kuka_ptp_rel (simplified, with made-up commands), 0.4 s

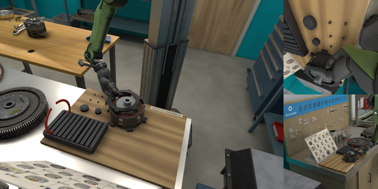R joints -40 31 41 61 -154, 102 -454 88, 99 12 11, 11 1 -99, 0, tips 15 37 124, 28 52 125, 7 53 125, -10 43 56. Torso joints 927. Base. Camera 654 -703 617, -61 44 -66, 53 84 7

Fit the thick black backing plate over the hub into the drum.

GRIP(9.2)
SET_thumb({thumb_x 0.1, thumb_y -18.5, thumb_z 4.6})
SET_index({index_x 1.1, index_y 11.1, index_z 2.5})
SET_middle({middle_x 1.3, middle_y 12.0, middle_z 3.5})
